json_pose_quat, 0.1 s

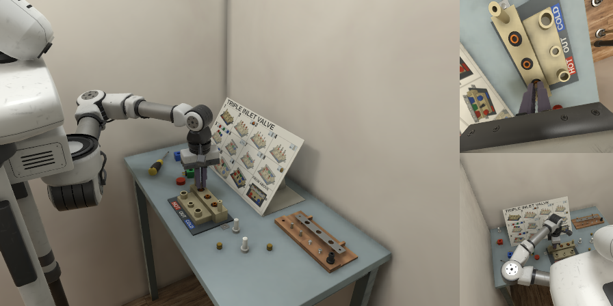R 592 57 63, 0 1 -100, -98 18 0, 7. Base. Camera 208 -750 646, 46 75 -47, 86 -51 1
{"arm": {"position": [0.592, 0.057, 0.063], "rotation": [0.002, -0.642, 0.767, 0.002], "gripper": 0.007}, "base": [0.000, 0.000, 0.000]}

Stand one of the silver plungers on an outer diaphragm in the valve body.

{"arm": {"position": [0.592, 0.057, 0.062], "gripper": 0.021}}
